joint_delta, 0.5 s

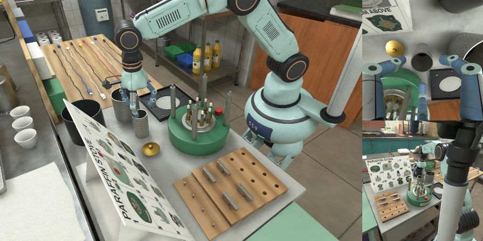R joints 17 29 72 3 69 107, 543 -162 133, 0 0 -100, -58 -82 0, 73, tips 0 -44 146, 39 22 146, -39 22 146. Torso joints 216. Base. Camera 789 478 627, -43 -64 -64, -83 56 0

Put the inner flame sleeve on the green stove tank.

R497511521500468501499t500500500i500500500m500500500 B500500500
